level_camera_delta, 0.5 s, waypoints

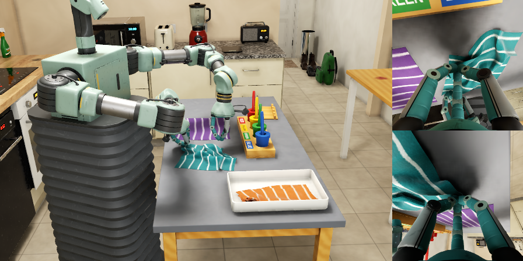R -66 723 1492, 25 92 31, -50 -15 85, 0, tips 0 -4 147, 4 5 147, -7 4 146. L 82 681 1454, -9 99 -14, 40 -9 -91, 0, tips 0 7 146, 7 -4 147, -6 -4 147. Base. Camera 739, -1 41 91, 100 3 0

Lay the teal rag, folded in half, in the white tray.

R478502497500500501548t500530476i464476462m535480465 L491515496500500500500t500496499i495503497m505503497 B500500500
